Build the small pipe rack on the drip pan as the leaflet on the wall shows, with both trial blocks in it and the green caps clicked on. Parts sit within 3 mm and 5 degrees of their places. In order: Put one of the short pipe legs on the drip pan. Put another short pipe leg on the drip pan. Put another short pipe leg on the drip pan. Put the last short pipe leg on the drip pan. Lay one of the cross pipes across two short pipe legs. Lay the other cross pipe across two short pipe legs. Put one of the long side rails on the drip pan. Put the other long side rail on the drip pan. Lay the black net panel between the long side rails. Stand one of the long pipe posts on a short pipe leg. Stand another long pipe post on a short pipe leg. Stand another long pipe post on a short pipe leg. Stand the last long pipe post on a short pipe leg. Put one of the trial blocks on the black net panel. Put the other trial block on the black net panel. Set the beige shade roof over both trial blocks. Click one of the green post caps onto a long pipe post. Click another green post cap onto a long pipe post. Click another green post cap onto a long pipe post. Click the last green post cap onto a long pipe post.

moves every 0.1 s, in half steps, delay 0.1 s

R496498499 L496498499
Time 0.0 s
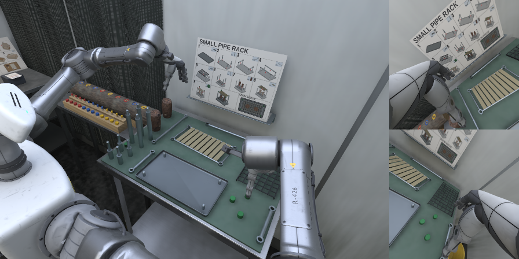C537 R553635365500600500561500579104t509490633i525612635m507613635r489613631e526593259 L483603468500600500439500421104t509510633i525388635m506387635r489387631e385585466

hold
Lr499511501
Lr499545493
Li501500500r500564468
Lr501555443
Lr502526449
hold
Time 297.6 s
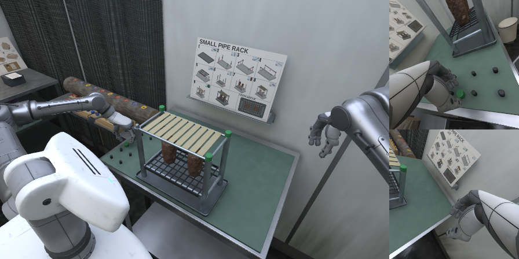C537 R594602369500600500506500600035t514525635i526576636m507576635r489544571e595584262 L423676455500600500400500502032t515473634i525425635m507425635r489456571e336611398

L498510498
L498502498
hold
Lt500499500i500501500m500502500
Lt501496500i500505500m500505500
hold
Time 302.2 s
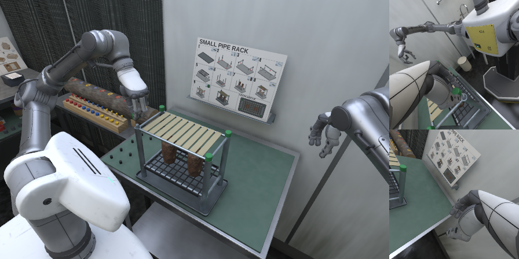C537 R594602369500600500506500600035t514525635i526576636m507576636r489544571e595584262 L453604407500600500430500572012t516465634i526436635m506437635r489453560e365598417

L498512498497500497500t499487496
L498526500495500497500t499487496
L498530502495500497500t499487496
L498528500t498487497
L498522498t498487497
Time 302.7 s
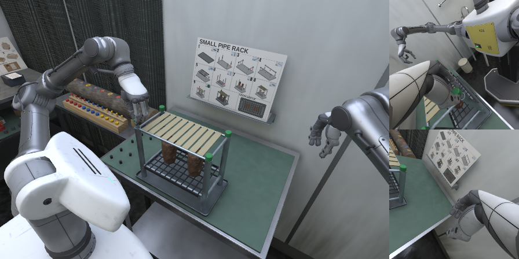C537 R594602369500600500506500600035t514525635i526576636m507576635r489544571e595584262 L453609407502600497430504571012t516465634i526436635m506437635r489453560e363601417

L498518498t498487496
L498514498t498487496
L498510498t498487496
L498506498t498487496
L498504498t498487496
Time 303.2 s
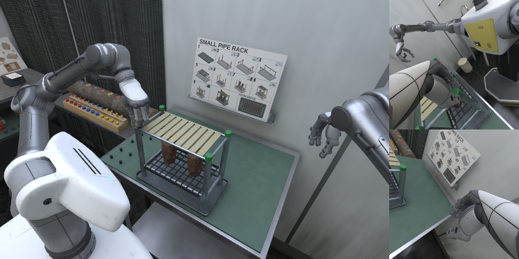C537 R594602369500600500506500600035t514525635i526576636m507576636r489544571e595584262 L453613407502600497430504571012t516465634i526436635m506437635r489453560e361603417

Lt498487496m500504499
Lt498487496
Lt498487496
Lt498487496
Lt498491497i498507498m500503499
Lt499497499i499502499m500501499
L498502500t500501500i500499500m500499500
hold
Li500499500m500499500
Lt500501500i500499500m500499500
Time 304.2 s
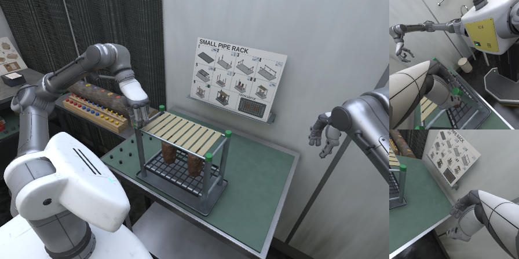C537 R594602369500600500506500600035t514525635i526576636m507576636r489544571e595584262 L453614407502600497430504571015t516467634i526434636m506436635r489453560e361603417

Lt500503500i500497500m500496500
Lt499507500i500492500m500490500r500501503
Li500492500m500490500r500503506
Lt500503500i500495500m500494500r500503507
Li500499500r500502507
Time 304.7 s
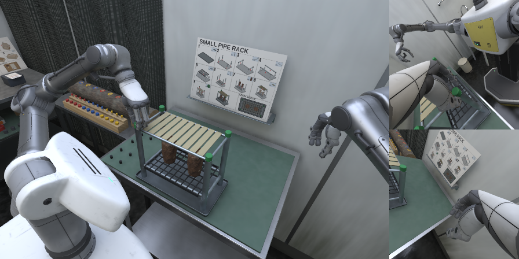C537 R594602369500600500506500600035t514525635i526576636m507576636r489544571e595584262 L453614407502600497430504571029t515472634i526427636m506428635r489455563e361603417

Lr500501505
hold
L498498498r500500502
hold
L498496498
L498494498
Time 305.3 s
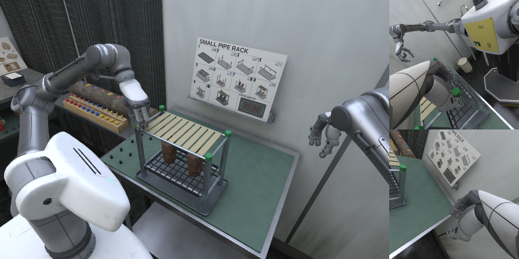C537 R594602369500600500506500600035t514525635i526576636m507576635r489544571e595584262 L453614407502600497430504571031t515473634i526426636m506426635r489457571e361603417

L498484498
L498476498
L496474499502500500500
L493476503
L488484508502500500500
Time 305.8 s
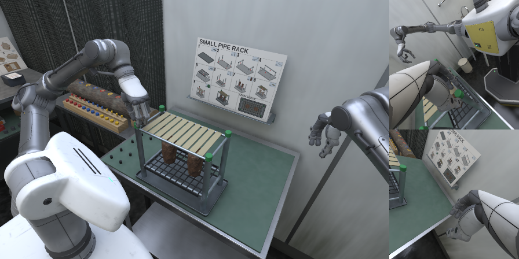C537 R594602369500600500506500600035t514525635i526576636m507576636r489544571e595584262 L453610407502600497430503571031t515473634i526426636m506426635r489457571e362602417

L483492512502500502500e498494498
L482498514503500503500e493492494
L484500515e497498497
L488502508
L493506503502500500500
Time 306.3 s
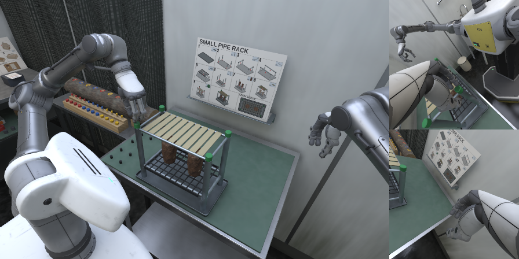C537 R594602369500600500506500600035t514525635i526576636m507576635r489544571e595584262 L449608411501600499430501572031t515473634i526426636m506426635r489457571e361600416

L498510500
L498514498
L498518498
L498526498
L498532500
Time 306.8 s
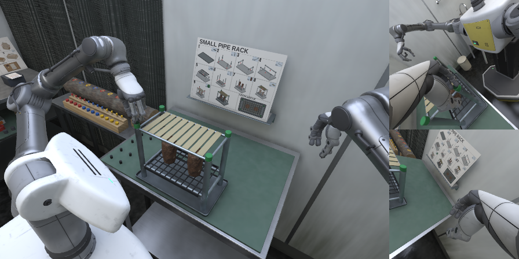C537 R594602369500600500506500600035t514525635i526576636m507576635r489544571e595584262 L449610411501600500430501571030t515473634i526427635m506426635r489457571e360601415

L497538503m501498502
L497540505i500495503
L494540507i501492504m501495504
R497498505500500500500 L494540507i501489504m501493504
Li502487505m501491505
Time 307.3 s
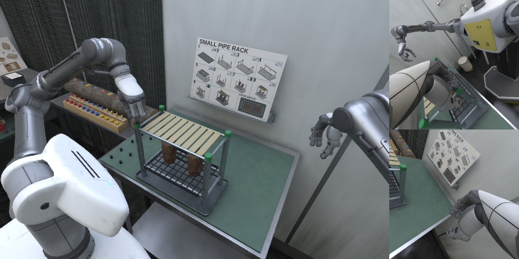C537 R594602368500600500506500600035t514525635i526576636m507576635r489544571e595585262 L450611410503600499430503571024t515473634i525434632m507432633r489457571e359602415

Li502486505m501490505
Li502485505m501490505
Li502484505m501490505
L495530505i502484504m500490505
L495506505i502484504m500490505
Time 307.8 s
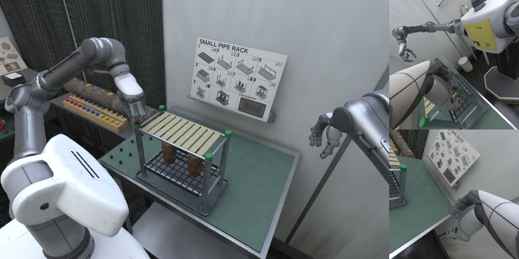C537 R594602368500600501506499600035t514525635i526576636m507576636r489544571e595585263 L449610411504600499430504571027t515473634i525431634m507428634r489457571e359602415

L497492505503498507500i502485503
L499482506503494505500m500497502
L499476512503486503500i499505499m500499501
L501482523503474503500i499511497m500505497
L501490533502466500500i499511497m500507497
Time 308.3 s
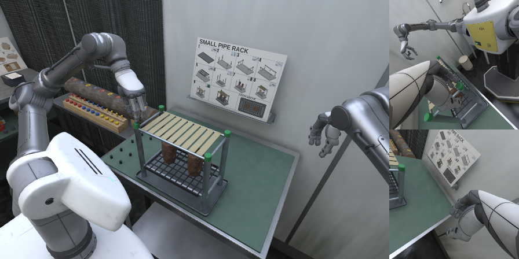C537 R594602370500600500506500600035t514525635i526576636m507576635r489544571e595585262 L449607414501600499426501568039t515473634i527415638m507419639r489457571e361600416

L503496540500464500500
L503496542500462500500t500503500i500499500m500499499e488490491
L503496542502462500500t499506500i500494500m500494499e486486489
L503494540502462498500t498509500i500490500m500491499e490492491
L503494540502460498500t498511500i500489500m500489500
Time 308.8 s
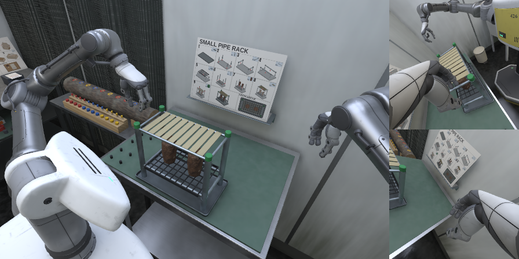C537 R594602369500600500506500600035t514525635i526576636m507576636r489544571e595584262 L450605425500600499408500539036t514475634i526423636m507423635r489457571e357597413

L503494540500460500500t498511500i500489500m500489500
L505494542500462500500t498512500i500489500m500489500
L505494542502462498500t498511500i500489500m500489500
L503494540502462498500t498511500i500489500m500489500
L503494540502462500500t498511499i500489500m500489500
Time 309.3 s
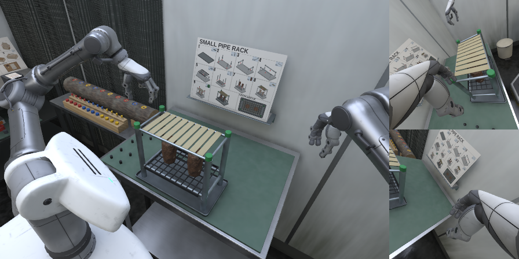C537 R594602369500600500506500600035t514525635i526576636m507576635r489544571e595584262 L452604436500600499400500504070t512492634i526406636m507406635r489457571e356596412

L503494540502462500500t498511499i500489500m499489500
L505496540502462500500t498511499i500489499m499489500
L505496540502462500500t499508499m500492500
L503494540502464498500
L502494537502466498500
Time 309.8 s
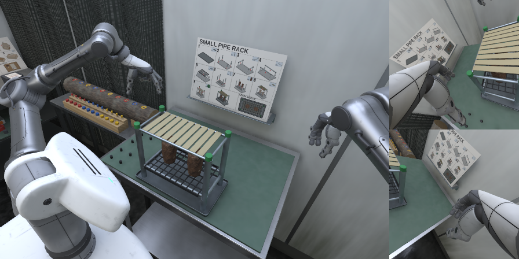C537 R594602369500600500506500600035t514525635i526576636m507576635r489544571e595584262 L453603448500600499405500468104t509509633i526389635m507389635r489457571e358595413

L503496531500476500500m500499500
L502496525500488500500
L502498517502494500500
hold
L498498500
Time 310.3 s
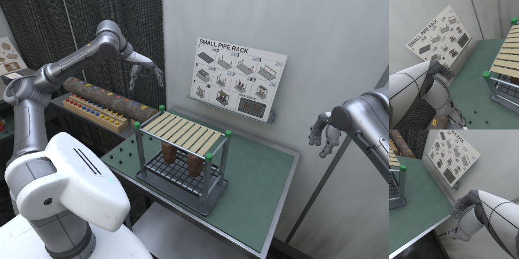C537 R594602369500600500506500600035t514525635i526576636m507576636r489544571e595584262 L454602456500600499413500451104t509510633i526388635m507387635r489457571e361595415

hold
hold
hold
hold
hold
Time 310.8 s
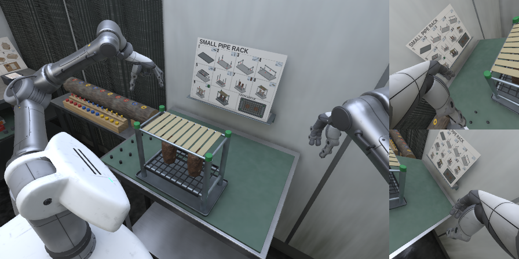C537 R594602369500600500506500600035t514525635i526576636m507576636r489544571e595584262 L454602457500600500413500451104t509510633i526388635m507387635r489457571e361595415

hold
hold
hold
hold
